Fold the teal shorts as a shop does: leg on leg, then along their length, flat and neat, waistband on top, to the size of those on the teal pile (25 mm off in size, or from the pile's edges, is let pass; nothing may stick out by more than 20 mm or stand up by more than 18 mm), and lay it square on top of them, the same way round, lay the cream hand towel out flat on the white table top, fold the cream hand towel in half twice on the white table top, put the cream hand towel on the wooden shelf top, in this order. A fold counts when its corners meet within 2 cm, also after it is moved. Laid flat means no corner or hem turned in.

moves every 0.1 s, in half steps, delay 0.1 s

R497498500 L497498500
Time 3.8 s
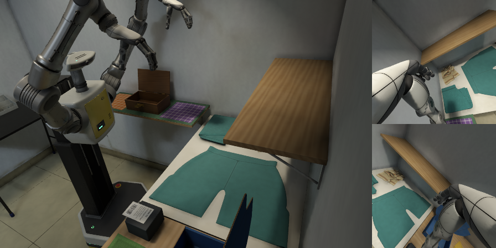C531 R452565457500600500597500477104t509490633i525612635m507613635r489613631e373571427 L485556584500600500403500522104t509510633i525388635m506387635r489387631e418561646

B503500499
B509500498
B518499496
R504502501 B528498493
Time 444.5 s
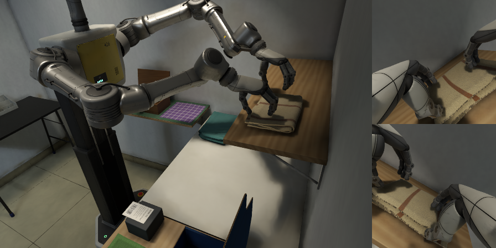C531 R553603428529596506588476459054t513515634i525586635m507586635r489587631e434572398 L575597458509596474426524563055t513485634i525414635m506414635r489413631e513532565

R493478503 L496492499
R496478502 L497492500
R497482500
R496488499 L496496502
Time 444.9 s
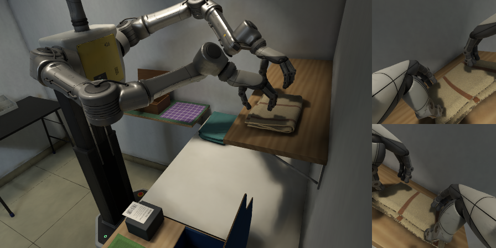C531 R553598429529596507588476459054t513515634i525586635m507586635r489587631e434569398 L575595458509596474426524563055t513485634i525414635m506414635r489413631e512530565

R496492499
hold
hold
hold
R490492500t499497500i500503500m500504500r500503500 L494492505t499503500i500496500m500496500r500497500
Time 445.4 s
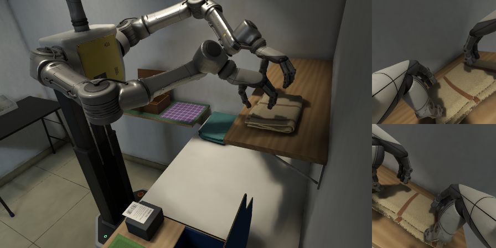C531 R552597429529596506588476459054t513515634i525586635m507586635r489587631e434568398 L575595458509596474426524563055t513485634i525414635m506414635r489413631e512530565

R482482497497502500500t499493500i500507500m500507500r500507500 L489484512501498498500t499507500i500493500m500493500r500493500
R473470493t498491500i500510500m500510500r500510500 L484474518501496498500t498510500i500490500m500490500r500490500
R464462491496502502500t498489500i500511500m500511500r500511500 L480468525502496497500t498511500i500489500m500489500r500489500
R455460490496502502500t498489500i500511500m500511500r500511500 L475464529504494498500t498511500i500489500m500489500r500489500
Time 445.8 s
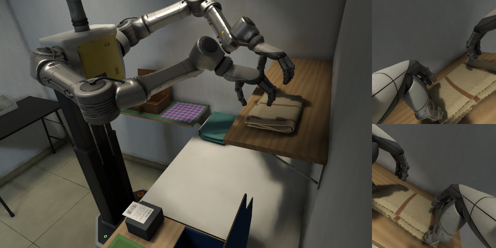C531 R549593427529596505588476458070t512508634i525594635m507594635r489595631e433567396 L574591461511596475425525562071t512493634i525406636m506406635r489405631e512528568

R451462489496504502500t498489500i500511500m500511500r500511500 L471464533504494498500t498511500i500489500m500489500r500489500
R448472487496504502500t498489500i500511500m500511500r500510500 L468474534504494498500t498511500i500491500m500489500r500490500
R447482489495504504500t499491499i500509499m500510500r500509500 L468484534504494498500t499509499i500492499m500491500r500492500
R447492489495504504500 L468492534504492498500i500495499m500494500r500494500e488490521
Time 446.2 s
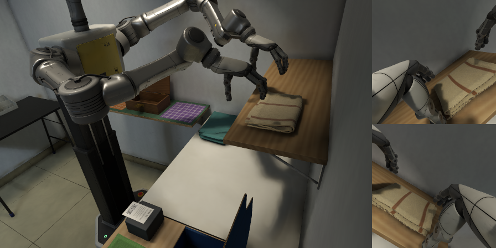C531 R539587425528596501587475457099t509494634i525610636m507608636r488609632e427563390 L568585468514596478423525559099t509507634i525392635m506391635r488391631e510523576

R445496490496504505500e475494480 L467496535504492498500r500497500
R443496491496504505500 L463496535506494499500
R441492492498504503500 L462494536506494499500
R439496493498504503500 L460496538504494501500
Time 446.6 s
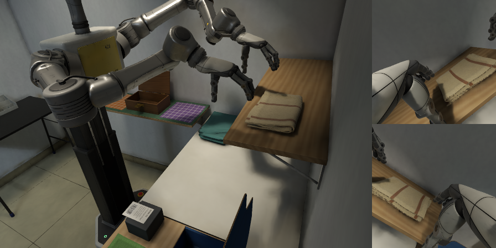C531 R527586422526597497586476455104t509490633i525608636m507613636r488613632e421561385 L561584475517597481420524555104t509510633i525388635m507387635r488387631e507521582

R437496494496504505500 L460496538503494500500
R437498494496504505500 L458498538503494500500
R437498494496506505500 L458500538506494499500e490488520
R435498495496506505500 L458498538506494499500
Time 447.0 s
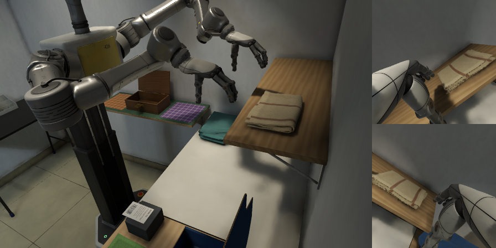C531 R514585421523597494585476453104t509490633i525608636m507613636r488613632e413561380 L553584484518597484418524552104t509510633i525388635m507387635r488387631e505520590

R432498495496506505500 L455498539504492501500
R431498497496504505500e462488480 L450498538504492501500
R431498497496504505500e463488483 L452498539504494501500
R435498498499506504500e466490485 L453498538503496502500
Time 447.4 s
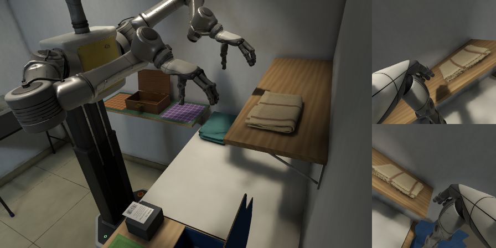C531 R500585419521597490584477450104t509490633i525608636m507613636r488613632e405559376 L544584492520597488415523548104t509510633i525388635m506387635r488387631e502518597

R444500499499506504500e474490491 L459498532503496502500
R457498501 L470498525502496501500
R470500501499502504500 L478500516502496501500
R484500501 L489500509
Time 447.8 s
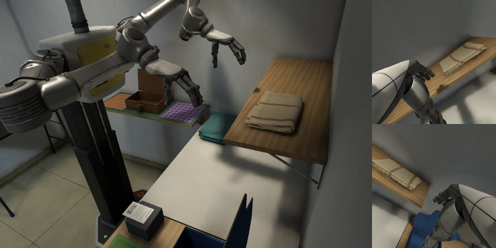C531 R489585419519598489582478448104t509490633i525608636m507613636r488613632e398557374 L536584498519598489414522545104t509510633i525388635m506387635r488387631e499517602

hold
hold
hold
hold
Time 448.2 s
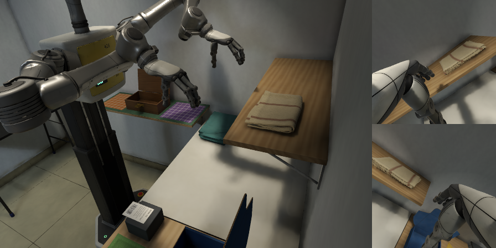C531 R488585419517598489582479447104t509490633i525608636m507613636r488613632e397556373 L536584499519598490413521545104t509510633i525388635m507387635r488387631e499517603

hold
R496496502
hold
L497498500
hold
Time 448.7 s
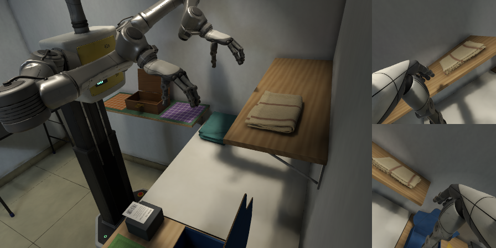C531 R488585419517598489582479447104t509490633i525608636m507613636r488613632e398556374 L535584499519598490413521545104t509510633i525388635m506387635r488387631e499516603

hold
hold
hold
hold
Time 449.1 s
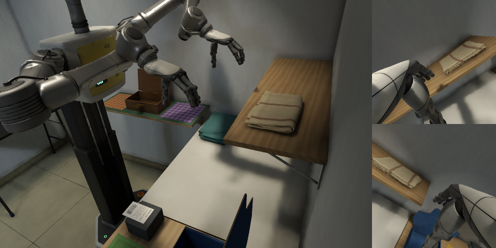C531 R488585419517598489582479447104t509490633i525608636m507613636r488613632e398556374 L535584499519598490413521545104t509510633i525388635m507387635r488387631e499516603

hold
hold
hold
hold
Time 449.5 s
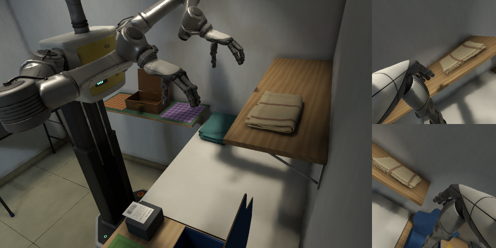C531 R488585419517598489582479447104t509490633i525608636m507613636r488613632e398556374 L535584499519598490413521545104t509510633i525388635m507387635r488387631e499516603

done
